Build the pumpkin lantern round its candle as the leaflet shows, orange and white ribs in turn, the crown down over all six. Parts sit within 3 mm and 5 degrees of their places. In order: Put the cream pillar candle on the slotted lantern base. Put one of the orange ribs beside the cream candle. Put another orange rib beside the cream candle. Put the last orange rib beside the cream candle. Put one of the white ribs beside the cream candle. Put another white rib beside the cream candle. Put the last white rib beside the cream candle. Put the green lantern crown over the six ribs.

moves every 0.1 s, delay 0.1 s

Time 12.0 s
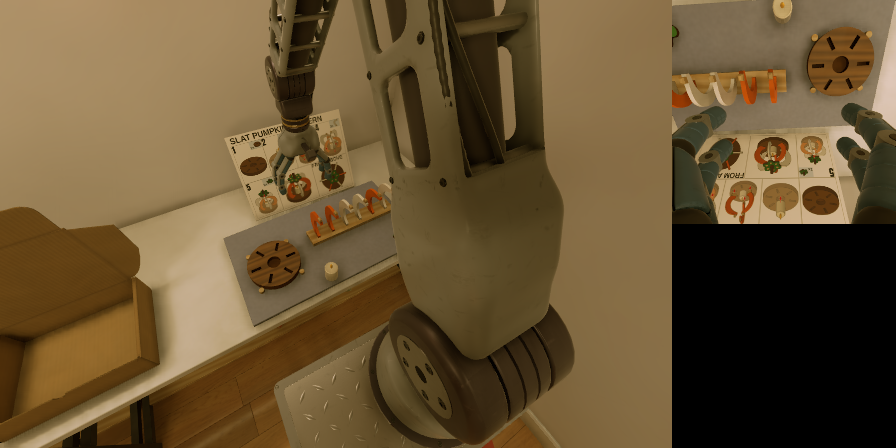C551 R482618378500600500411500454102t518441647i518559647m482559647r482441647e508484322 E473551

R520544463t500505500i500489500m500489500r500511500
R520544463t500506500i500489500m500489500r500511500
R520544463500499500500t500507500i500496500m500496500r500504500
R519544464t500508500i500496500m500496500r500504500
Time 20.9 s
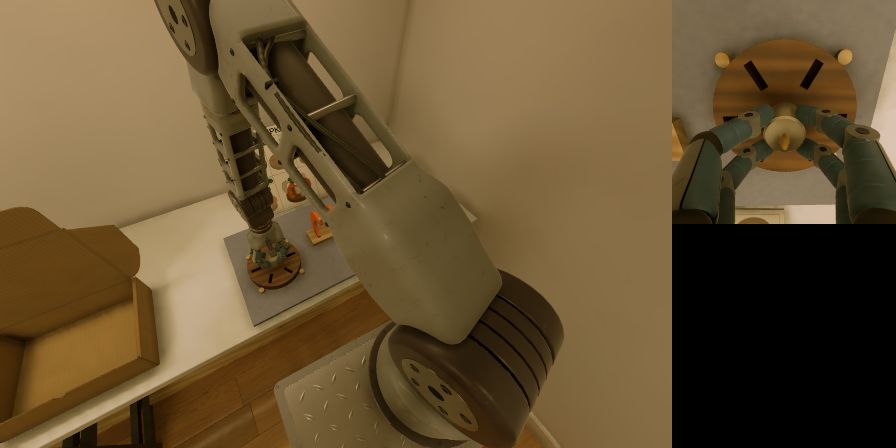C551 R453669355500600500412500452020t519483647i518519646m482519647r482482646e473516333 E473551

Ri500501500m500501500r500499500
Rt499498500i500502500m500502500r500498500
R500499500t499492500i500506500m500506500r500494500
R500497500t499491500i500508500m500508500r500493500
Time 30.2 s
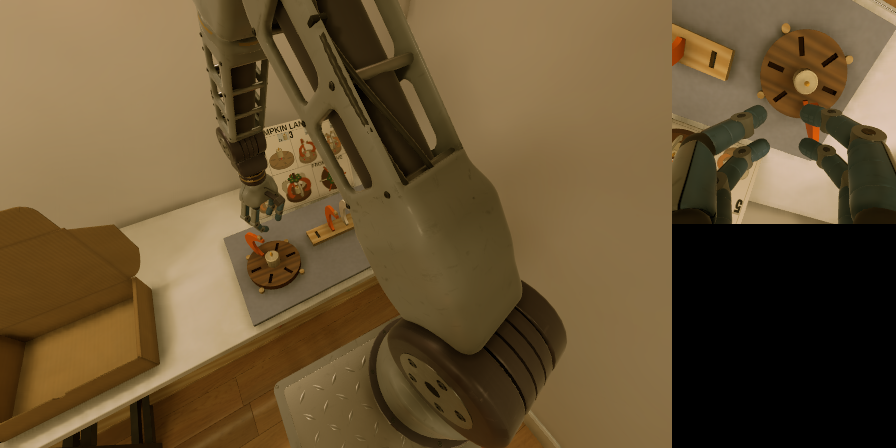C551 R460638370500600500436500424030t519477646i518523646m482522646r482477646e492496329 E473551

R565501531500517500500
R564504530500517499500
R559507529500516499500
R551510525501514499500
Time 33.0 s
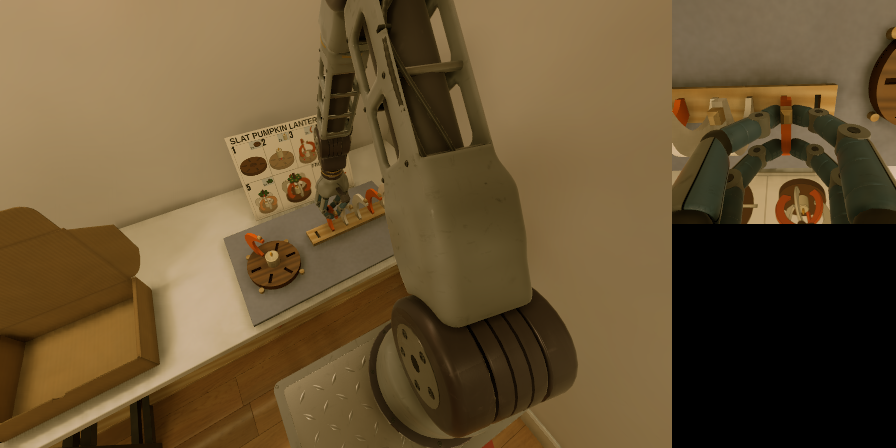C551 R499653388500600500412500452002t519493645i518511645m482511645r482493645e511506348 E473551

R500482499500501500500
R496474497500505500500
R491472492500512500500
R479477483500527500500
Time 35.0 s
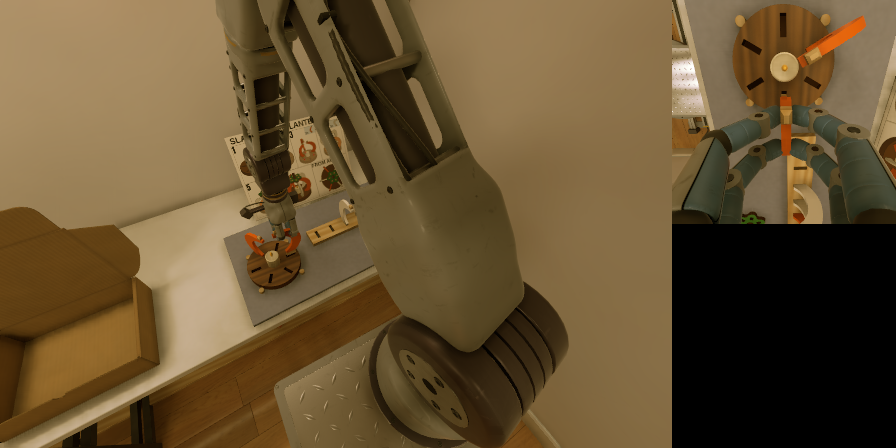C551 R465646361499600501451498587002t518493645i518511645m482511645r482493645e489497328 E473551

R499502500
R498505500
R498506500
R499506500
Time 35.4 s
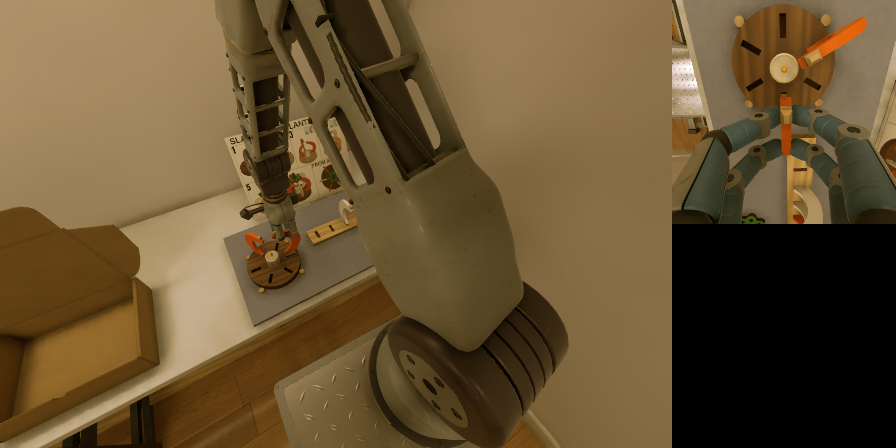C551 R464648361499600501451499587002t518493645i518511645m482511645r482493645e488499329 E473551

R500505500
R500506500
R500506500
R500506500
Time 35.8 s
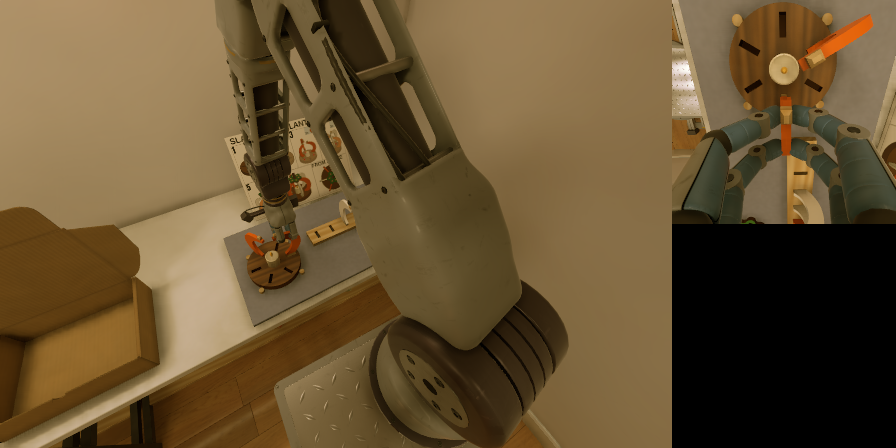C551 R464650361499600501451499587002t518493645i518511645m482511645r482493645e487500330 E473551

R500506500t500529480i500457467r500541468
R500506500
R500505500
R500503500
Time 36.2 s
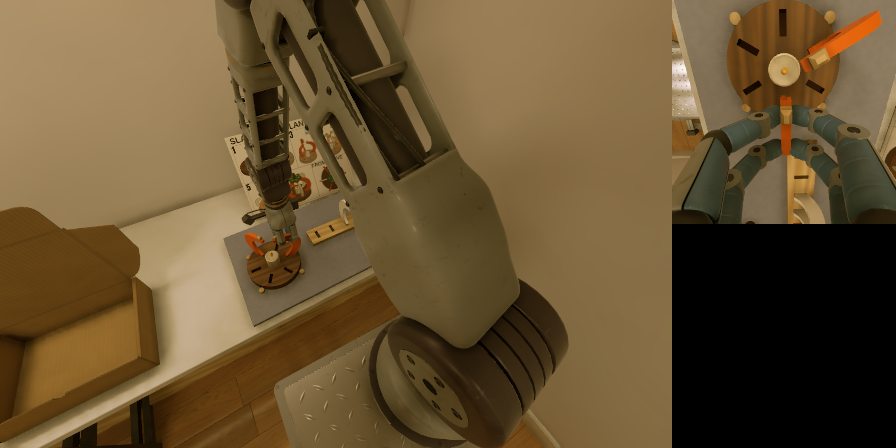C551 R464653361499600501451499587002t519493645i518511645m482510645r482493645e486502332 E473551

R500500500
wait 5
Rt500524485i500463475m500463475r500535476
R500499500t500510495i500484493m500484493r500515493
Rt500499500i500499500m500499500r500501500
Ri500501500m500501500r500499500
hold
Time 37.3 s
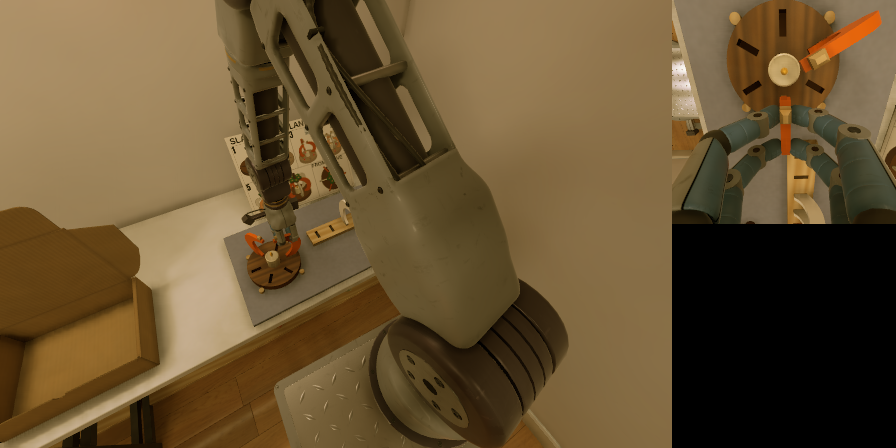C551 R464652361499600501451499587006t519491646i518512646m482512646r482491646e487502331 E473551

Rt500500499i500500499m500500499r500500499
R500499500t500498499i500502499m500501499r500499499
R500497500t500493500i500506500m500506500r500493500
R501491501t500488500i500511500m500511500r500487500
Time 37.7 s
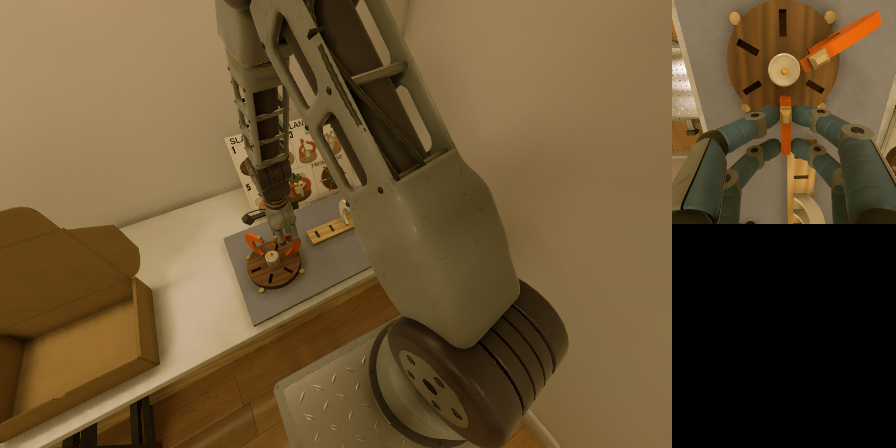C551 R464652361499600501451499587008t519490645i518514646m482513646r482490646e487502331 E473551

R503486502500498500500t500489501i500509501m500510501
R514486509500491499500t500494501i500505501m500505501r500493501
R527492518500483499500i500501501
R540494528500475500500
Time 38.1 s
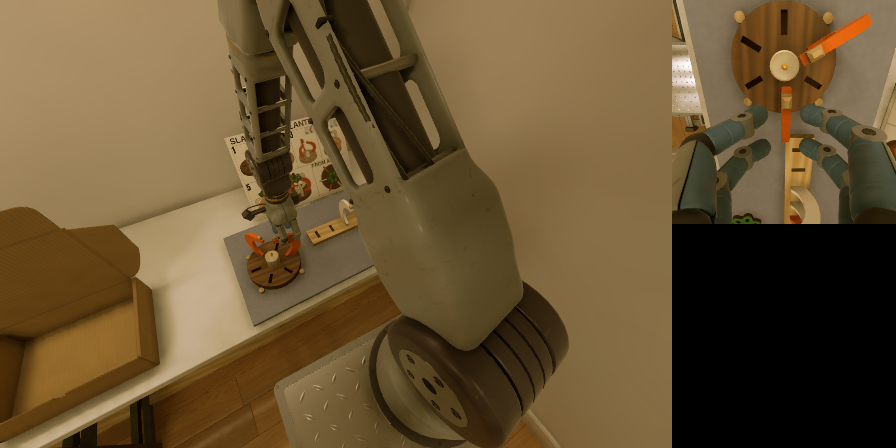C551 R468647363499600501444499583030t519477646i518524646m482523647r482477646e492498331 E473551

R547494532500470500500
R551493534500468499500
R552494535500467499500
R552493536500466499500
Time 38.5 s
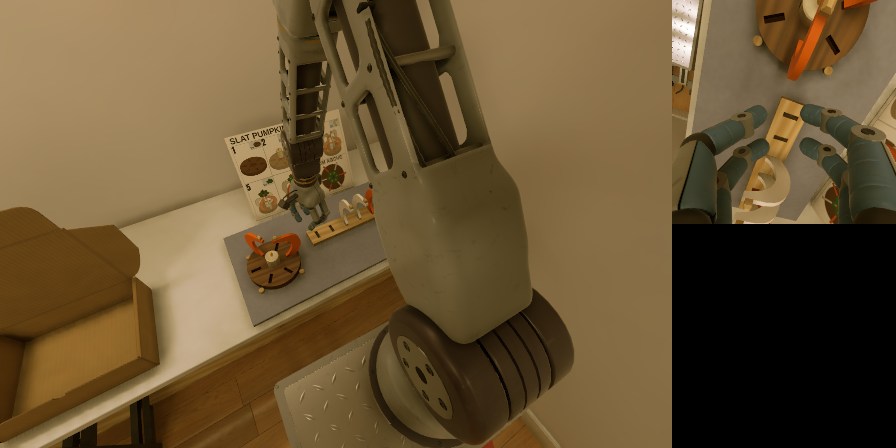C551 R485645374499600500418499558030t519477646i518523647m482523647r482477647e503497336 E473551

R552494536500466499500
R552494535501466499500
R553495535501466499500
R552495535500466499500
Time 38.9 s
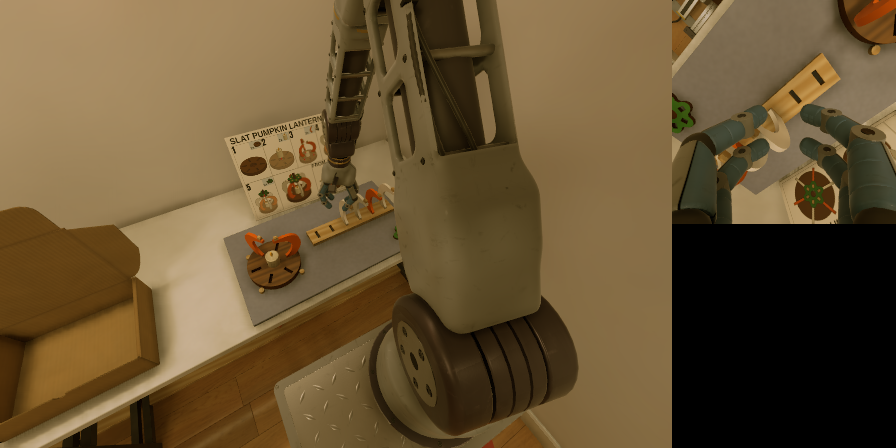C551 R509642391499600500400499508030t519477646i518523647m482523647r482477647e521498344 E473551

R551497535500467499500
R547500532501470499500
R541503527501474499500
R527509519500482500500
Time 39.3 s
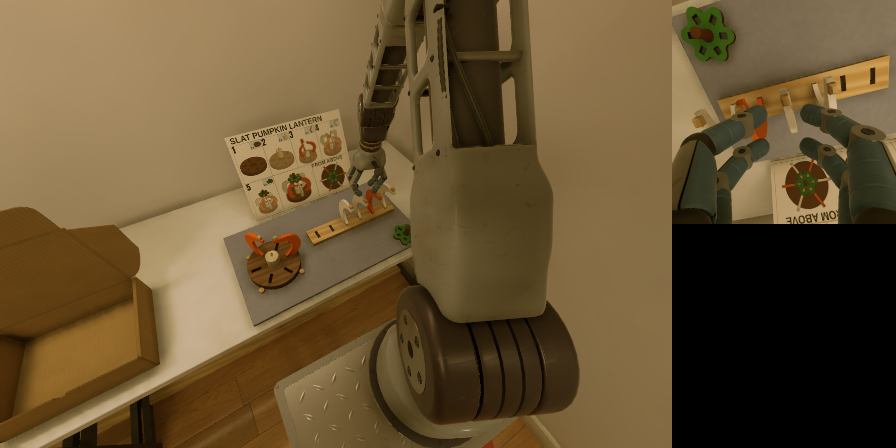C551 R527641403500600500405500469030t519477647i518523647m482523647r482477647e530502348 E473551

R515514510500490500500
R505512504
R502505501501499499500
hold
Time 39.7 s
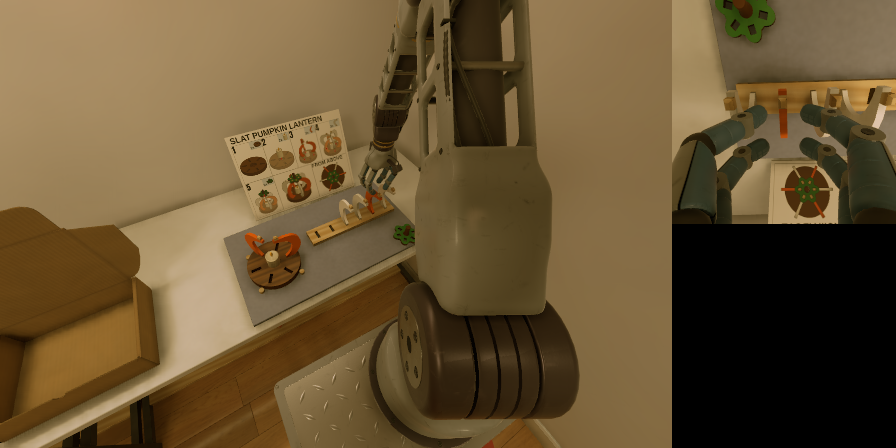C551 R535646408500600500412500452030t519477647i518523647m482523647r482477647e535507352 E473551

hold
R500506500t500502500i500498500m500498500r500502500
R500513500t500505500i500495500m500495500r500505500
R500517500i500495500m500495500r500505500
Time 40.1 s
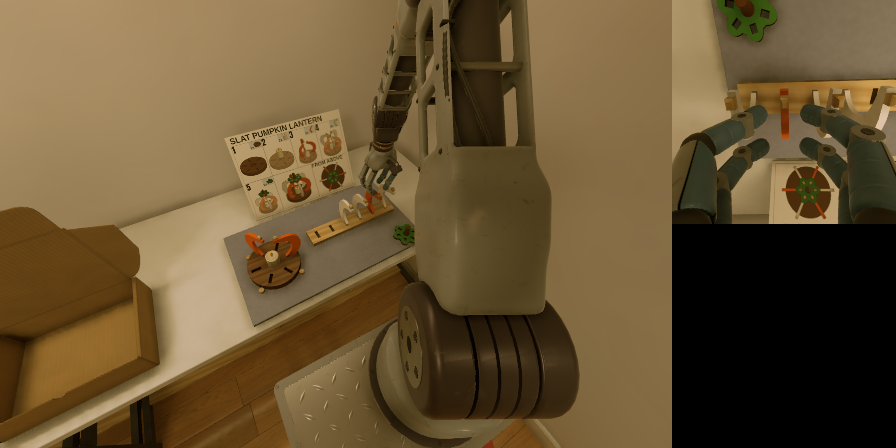C551 R535646408500600500412500452029t519478646i518523647m482523647r482477647e535507352 E473551

R500516500t500505500i500495500m500495500r500505500
R500512500t500505500i500495500m500495500r500506500
R500508500t500505500i500495500m500495500r500506500
R500503500t500505500i500495500m500495500r500506500
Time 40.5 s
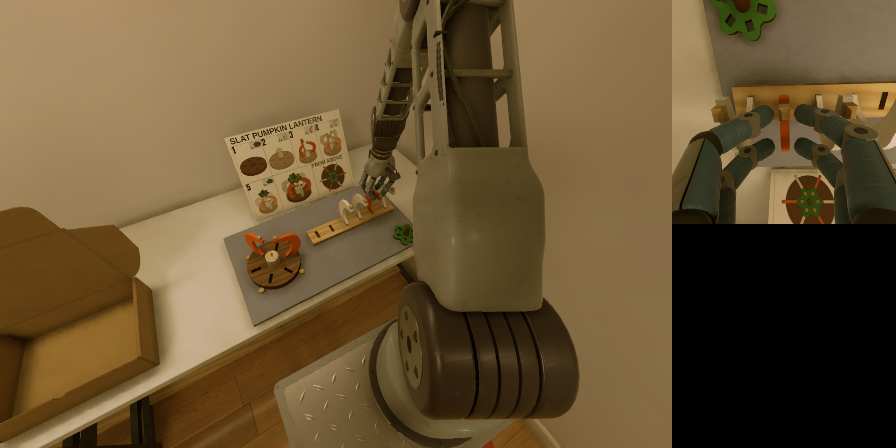C551 R535653408500600500412500452017t519484646i518517647m482517647r482483647e535511355 E473551

Rt500505500i500495500m500495500r500506500
Rt500505500i500494500m500494500r500506500
Rt500502500i500497500m500494500r500506500
Rt500507497i500489495m500489495r500511495
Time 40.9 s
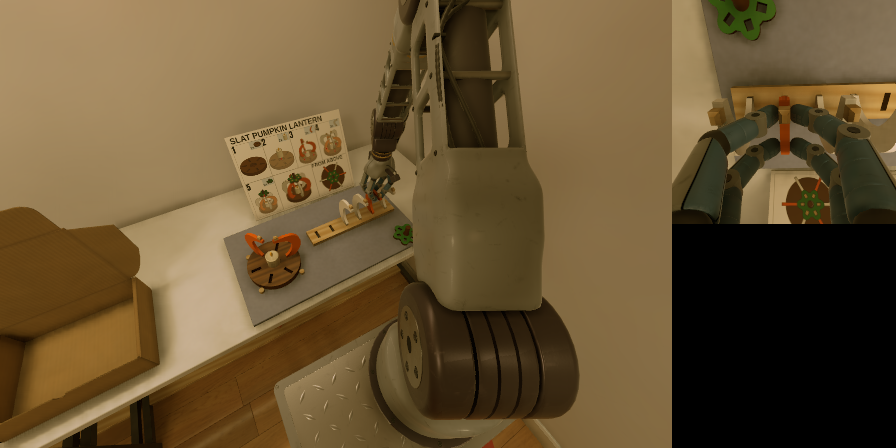C551 R535654408500600500412500452007t519490647i518512647m482512647r482489647e535512356 E473551

Rt500519489i500471483m500472483r500529482
Rt500530480i500458469m500458468r500542467
Rt500532478i500456465m500456465r500544464
Ri500456466r500543465
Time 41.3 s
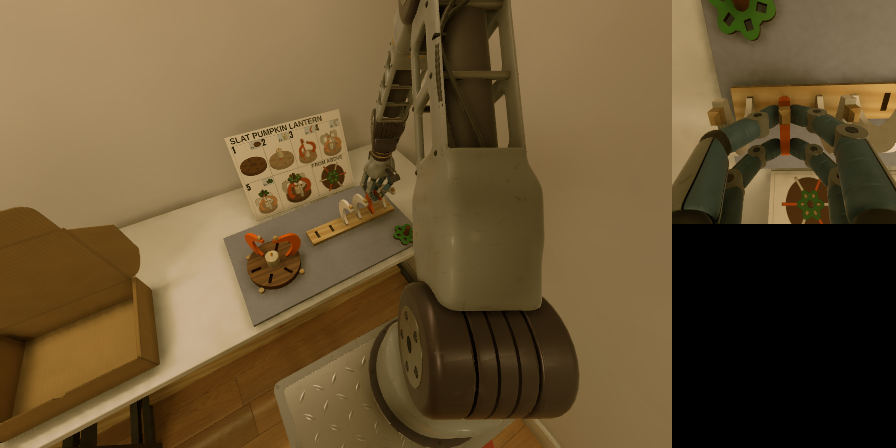C551 R535654408500600500412500452002t519492645i518510646m482510646r482492646e535512356 E473551

Rt500530479
R500498500
R500491500
R500481500
R500472500
R500465499
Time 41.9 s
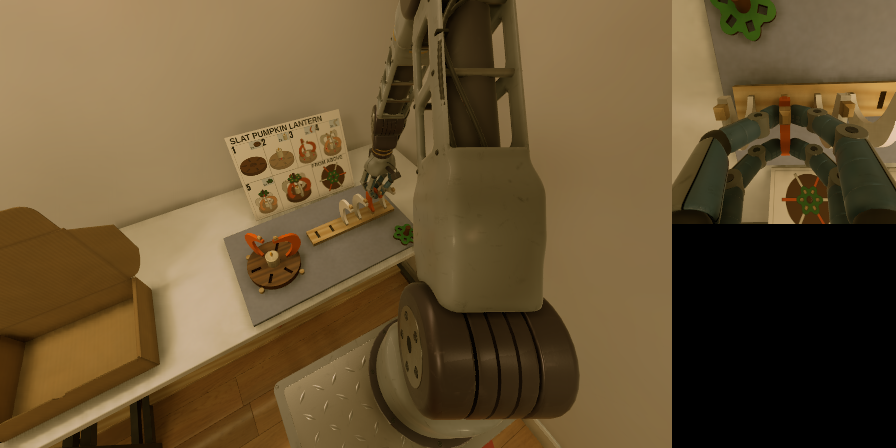C551 R535648408500600500412500452002t519492645i518510646m482510646r482492646e535507352 E473551

R498453498500502500500
R496443495499506500500
R489441487499516500500
R482448478500527500500
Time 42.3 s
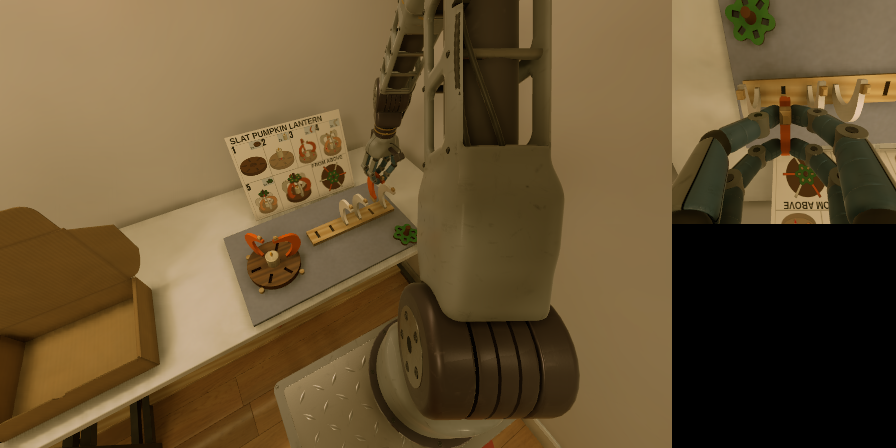C551 R534632407500600500411500455002t519492645i518510646m482510646r482492646e534498344 E473551

R473463470500538500500
R468478466499545501500
R465491465499549501500
R465497464499550500500
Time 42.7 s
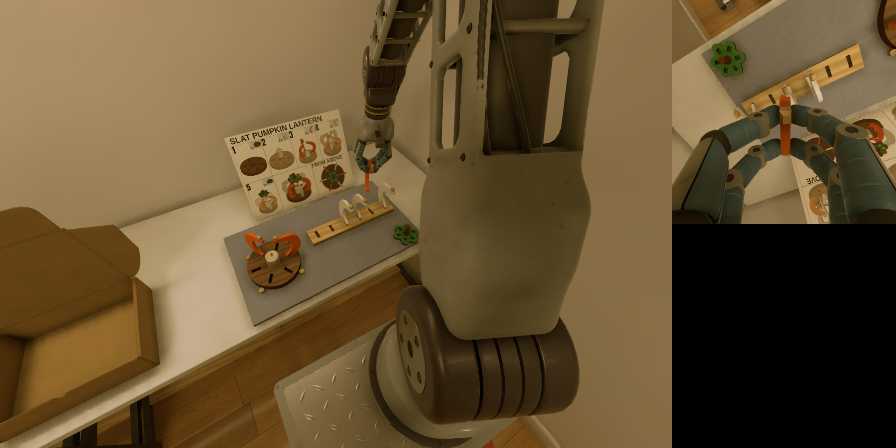C551 R524615396500600500400500503002t519492645i518510646m482510646r482492646e530485330 E473551

R464502465499550500500
R464505466500550501500
R463507467500550501500
R462508467499550501500
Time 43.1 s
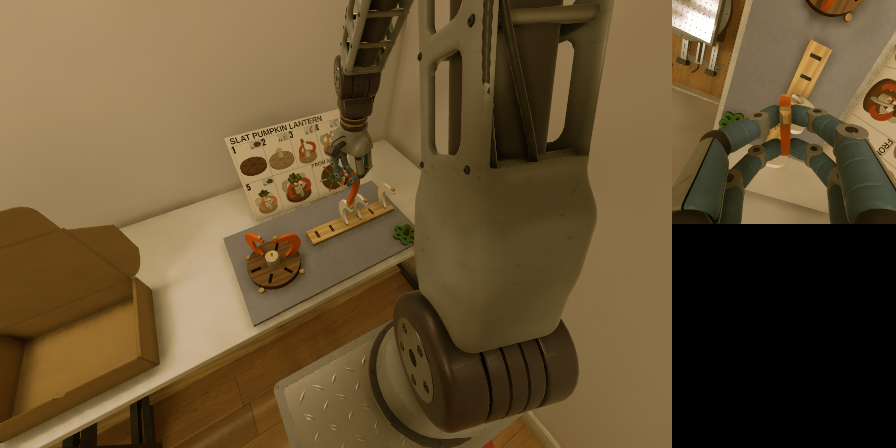C551 R510615382500600500426500567002t519492645i518510646m482510646r482492646e523481322 E473551

R462509468499550501500
R462510469500550500500
R461511470500550500500
R461512470500550501500
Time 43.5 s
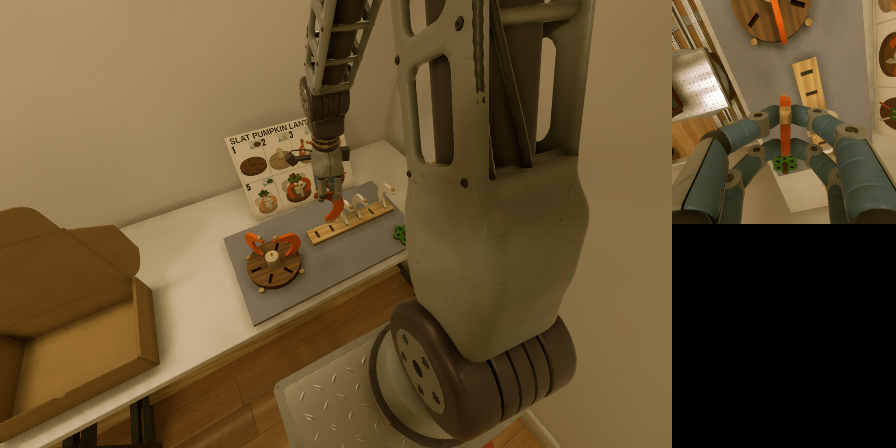C551 R492620367501600500495500600002t519493645i518510646m482510646r482492646e512480316 E473551

R461513470500549501500
R460514471500549501500
R459515472499549501500
R459516473499550501500
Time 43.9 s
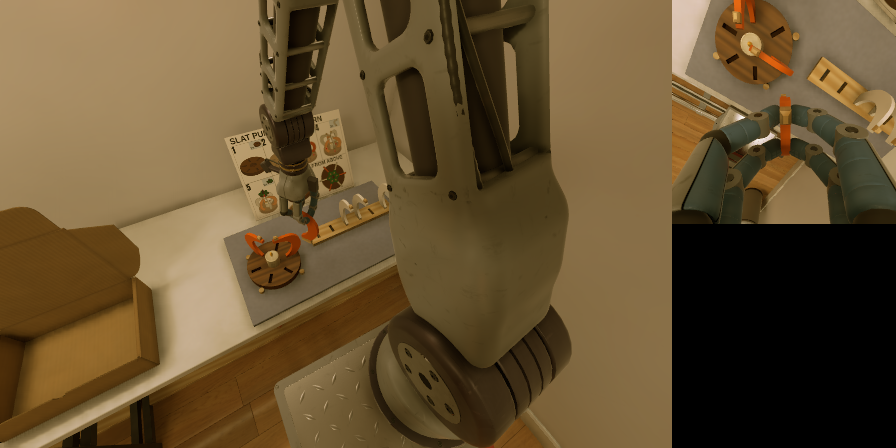C551 R478624357500600501553499585002t519493645i518510646m482510646r482492646e504481314 E473551

R458519474500549500500
R459522476500548500500
R464527479500542501500
R470530484500534501500
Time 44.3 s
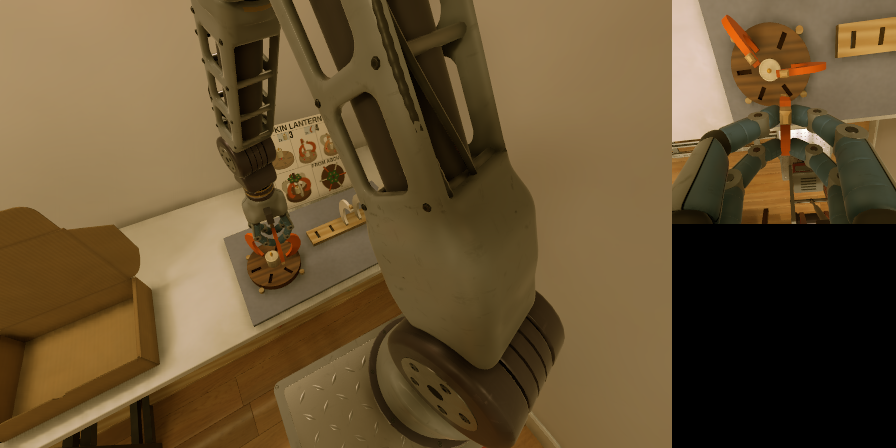C551 R459633345501600501597499524002t519493645i518510646m482510646r482492646e488488313 E473551

R482530490500521501500
R492525496500510500500t499529481
R499517499
R499509500
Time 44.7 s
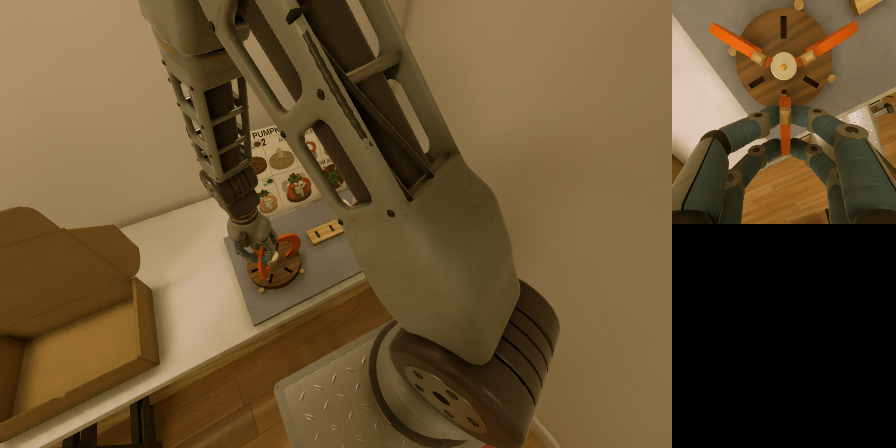C551 R452645341501600501600499498002t518492645i518510646m482510646r482492646e479495316 E473551

hold
hold
hold
R501501501
R502503502
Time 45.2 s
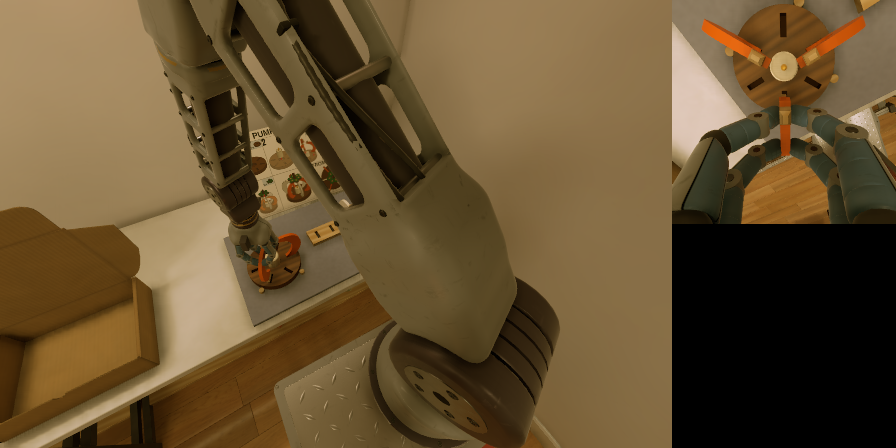C551 R452646341500600501600500499002t518492645i518510646m482510646r482492646e479496317 E473551

R502505502
R501506501
R500506500
R500506500
